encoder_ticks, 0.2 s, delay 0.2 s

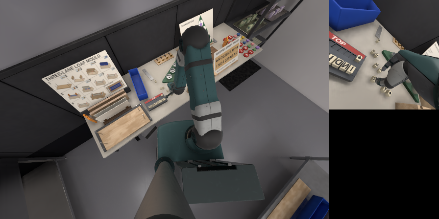R joints -11 52 127 -37 -8, 496 92 67, 3 -8 -100, 95 30 0, 15, tips 15 26 124, 15 69 125, 6 43 74. Torso joints 827. Base. Head -3 68. Camera -3 170 893, 37 -2 -93, -5 -100 0
1928,2640,3496,1632,1952,15,15,26,124,15,69,125,6,43,74,827,0,0,2048,2018,2822

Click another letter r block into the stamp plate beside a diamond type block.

1942,2667,3482,1616,1953,15,15,26,124,15,68,125,6,43,74,827,0,0,2048,2017,2821
